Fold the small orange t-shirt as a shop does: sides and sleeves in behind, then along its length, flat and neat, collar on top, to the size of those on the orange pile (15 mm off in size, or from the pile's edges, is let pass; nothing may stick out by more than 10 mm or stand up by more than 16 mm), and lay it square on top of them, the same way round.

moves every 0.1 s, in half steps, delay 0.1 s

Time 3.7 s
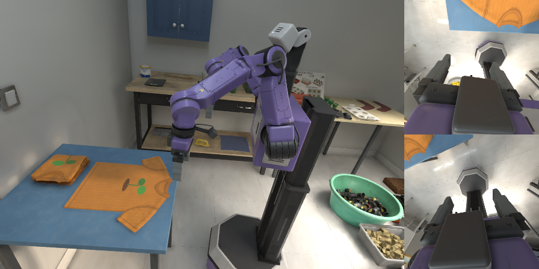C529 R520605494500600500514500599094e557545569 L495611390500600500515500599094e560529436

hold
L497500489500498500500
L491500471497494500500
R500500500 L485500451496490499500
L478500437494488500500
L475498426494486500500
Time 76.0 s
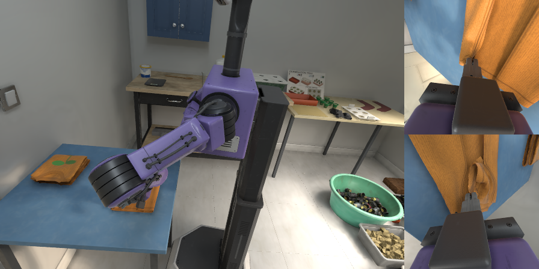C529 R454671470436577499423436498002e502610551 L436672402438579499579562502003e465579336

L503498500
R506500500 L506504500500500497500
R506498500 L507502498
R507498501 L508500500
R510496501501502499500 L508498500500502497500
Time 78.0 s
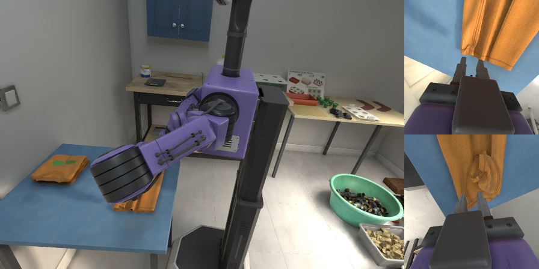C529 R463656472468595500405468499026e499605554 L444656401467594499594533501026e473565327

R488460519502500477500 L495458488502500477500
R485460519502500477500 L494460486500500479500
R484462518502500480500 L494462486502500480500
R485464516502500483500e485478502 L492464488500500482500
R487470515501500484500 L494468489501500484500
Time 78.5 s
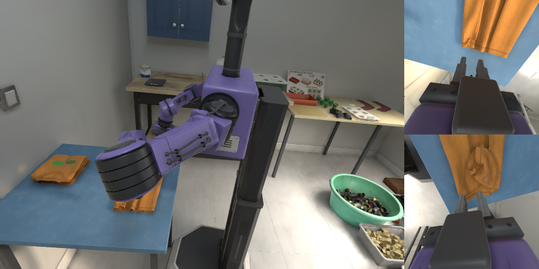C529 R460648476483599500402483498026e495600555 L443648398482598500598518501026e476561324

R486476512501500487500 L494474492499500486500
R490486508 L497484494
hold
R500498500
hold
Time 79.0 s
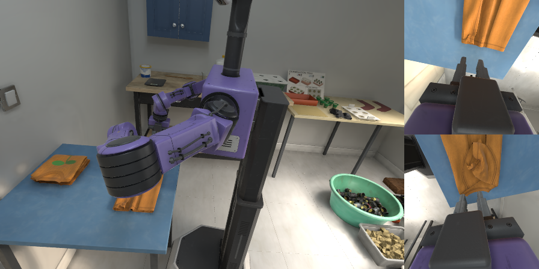C529 R458643478491600500400491498026e493597556 L442643396491600499600509501026e477559324

hold
R500502500499500501474 L498500509501504499504
R499502499499500504500 L492500517501508496500
R497504497500500506500 L490500526503514494500
R498504496499500507500 L487500532503518494500
R497506494499500507500 L488502537503520494500
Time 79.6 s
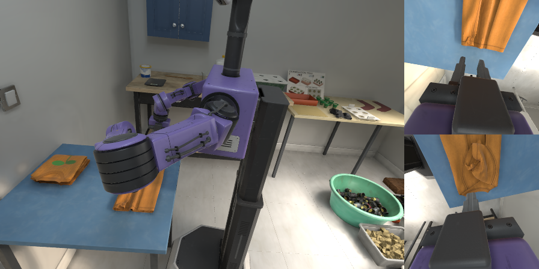C529 R458643478488599500401488498000e493597556 L441643399493600501600507495030e473558327

R497504494499500510500 L485502540503522494500
R497506494501500511500 L487502545502526491500e459502536
R497506494499500513500 L484502548502528491500
R498508493499500513500 L484502550504530490500
R497508492499500513500 L484504553504530490500
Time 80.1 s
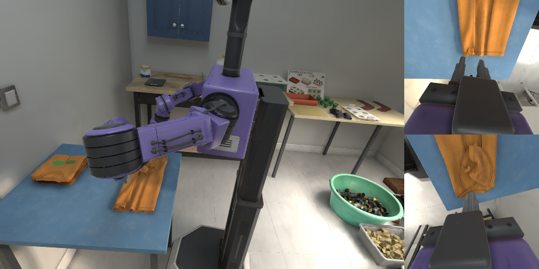C529 R457645476481598500402481498000e494599556 L438644409500600503597501477030e464557335

R497510492499500513500 L484504553504532490500
R495510493498500514500 L484506556504534490500
R495512493498500514500e514516499 L483506557504536490500
R495512493499500516500e514518496 L485506559505536488500
R495514490499500516500 L486508560505536488500e465520557
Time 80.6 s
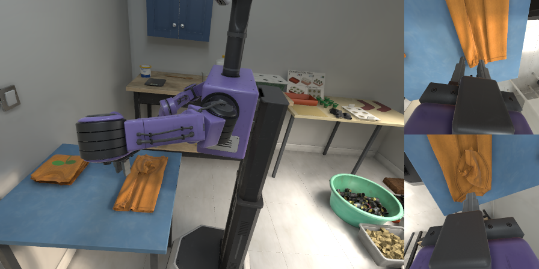C529 R456647475472596499404472499000e496601555 L435645420508600504589495455030e457558345

R495514490499500516500 L489508560505538488500e467524557
R495514490498500517500 L490510561505540488500e468526563
R495512490498500517500 L490510561504540487500e471524565
R497514492498500517500e507512498 L493512561504540487500e474526568
R495514490498500517500e510512495 L495512563505540488500
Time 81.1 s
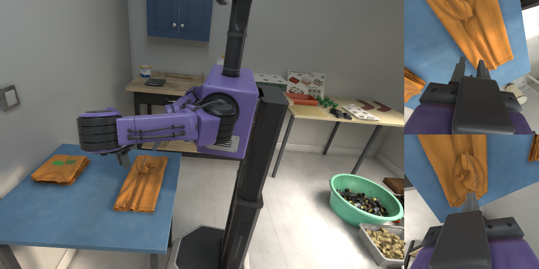C529 R455650473460592499408460499000e498604554 L433647433519598503571488431030e450563358

R492516490500500518500 L497514562508538488500
R491518489500500518500 L499516567512536487500
R490518491500500518500 L501522568515534487500
R487518491498500517500 L499526572515534487500e495546568
R484518491499500516500 L499530572514534488500e499550572
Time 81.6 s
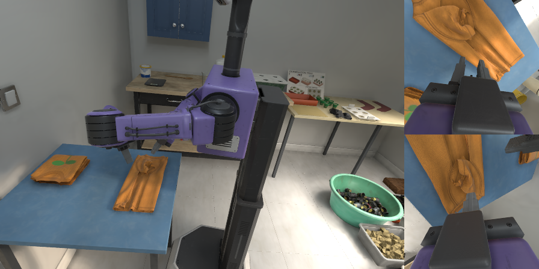C529 R453654471447585499415447499000e500607553 L432650449531595502545487411030e446571377

R481520491499500516500 L502532569514534488500
R481520491499500516500 L502534564514534488500
R480518493499500516500 L503534556514532488500
R481518494499500516500 L502534545514530488500
R481516494499500516500 L503532535512528489500
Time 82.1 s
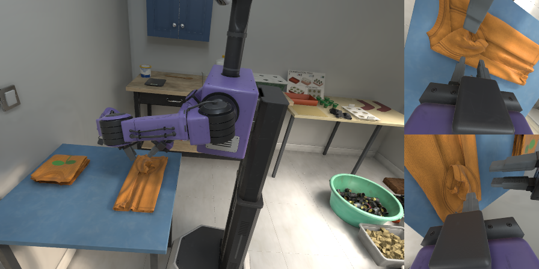C529 R449658469437578499422437499000e499609551 L433658463541591501519493402030e448581394

R484516494498500514500 L503530524512526489500
R486514495498500511500e504508496 L504528514510522492500
R488514495e504508496 L502526507507514495500
R490514496 L501524501
R491514498 L500522500
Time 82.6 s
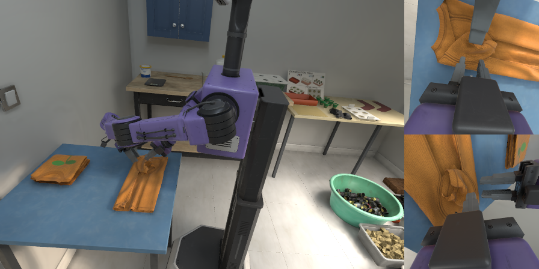C529 R445661468431572499428431500000e500610550 L434664468547588500503499400030e451586402

R493512499 L500522500
R493510499 L500520500
R493508499 L501518499
R496508499 L503516500
R497506497 L503512500
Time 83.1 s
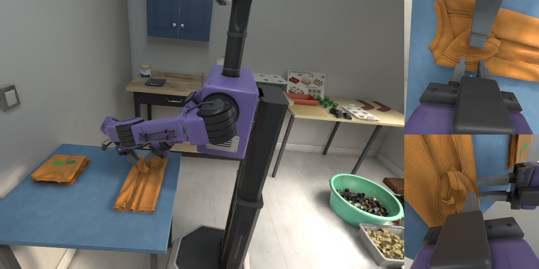C529 R443664468431572499428431500000e499610549 L434669468548588501502500400030e453589404

R499504499
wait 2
L500500500
hold
L500502500
L500506500
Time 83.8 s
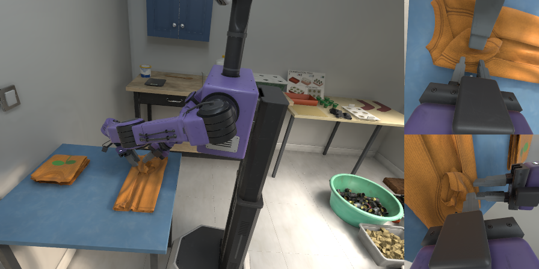C529 R443665468431572499428431500000e499610549 L434670468547588501502500400030e453589404

L500506500
L500506500
L500506500
L500506500
L500506500
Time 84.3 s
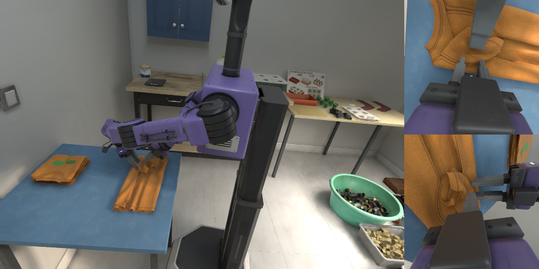C529 R443665468431572499428431500000e499610549 L434671468547588501502500400030e454590405

L500506500
L501506499
L501506499
L500506500
L500504500
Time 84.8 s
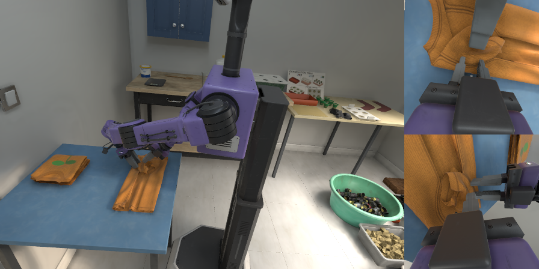C529 R443665468431572499428431500000e499610549 L434673468547588501502500400030e454591405

hold
L500504500
hold
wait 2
R499504499
R497506500 L500506500
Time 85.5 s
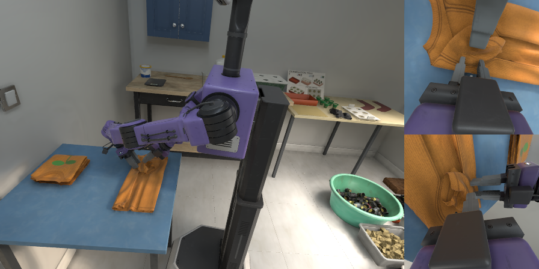C529 R443665468431572499428431500000e499610549 L434673468547588501502500400030e454591406

R497510500501500501500
R499510501 L501504499
R500512500
R500512500
R500512500
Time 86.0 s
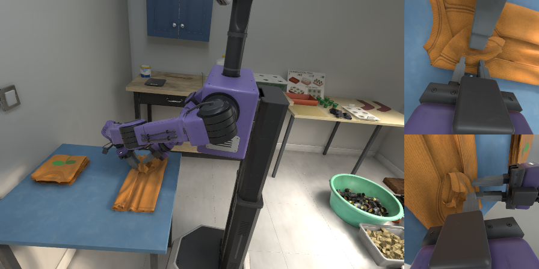C529 R443667468430572499428430499000e499611548 L434673468547588501502500400030e454591406

R500512500
R500512500 L500506500
R500512500
R503512500
R508512500501498499500 L501504499
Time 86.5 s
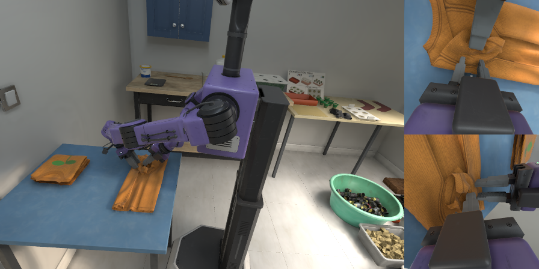C529 R443669468430572499428430499000e499611548 L434673468547588501502500400030e454591406

R513512501
R516512501500500497500
R518510500500500497500
R520506502500500497500
R520504502500500497500e513506504
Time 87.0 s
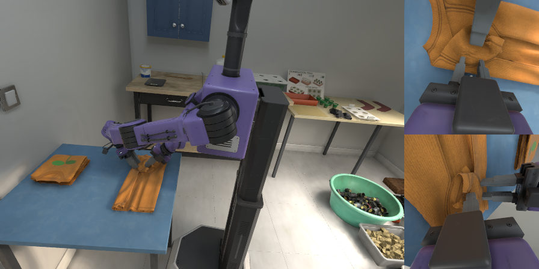C529 R446672467431573499427431499000e500612548 L434673468547588501502500400030e454591406

R520502502500500497500
R520502502501500496500
R520500502
R523502502501500496500
R523502502
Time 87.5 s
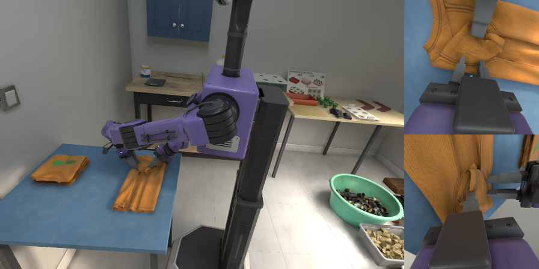C529 R451672468433574499426433498000e502613549 L434673468547588501502500400030e454591406

R524502503498500496500
R523502505501500496500 L500506500
R521502503501500496500
R521502503501500496500 L500504500
R520502505500500494500
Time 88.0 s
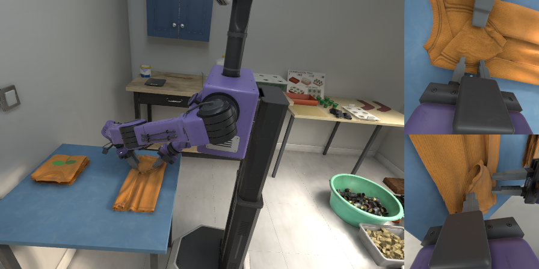C529 R456672468435576499424435498000e504613550 L434673468547588501502500400030e454591406

R520502505
R519500503500500494500
R517500502
R514498502501500496500e511504502
R514496502501500496500
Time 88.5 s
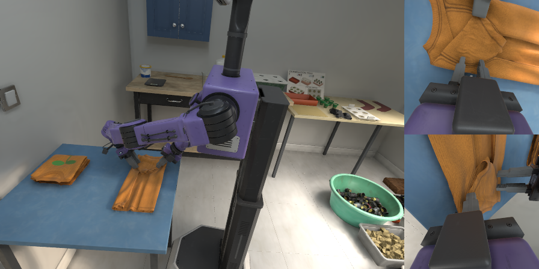C529 R460672469438578499422438498000e505613551 L434673468547588501502500400030e454591406

R514490502500500494500
R511486502
R509484502501500496500
R506482503501500496500
R504480501501500493500
